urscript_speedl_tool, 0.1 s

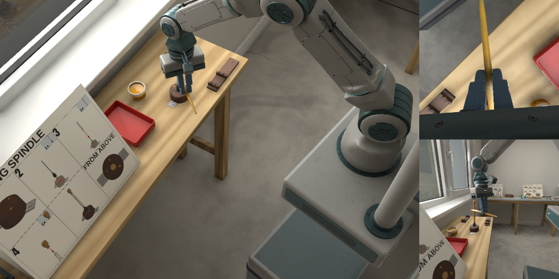R -78 1123 930, 4 99 -13, -94 -1 -34, 9. Base. Camera 1276, -1 83 56, 100 1 0

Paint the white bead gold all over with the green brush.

speedl(in_tool([-0.004, 0.013, 0.003, 0.00, 0.00, 0.00]), a=5)
rq_move(255)
set_base([0.000, 0.000, 0.00])
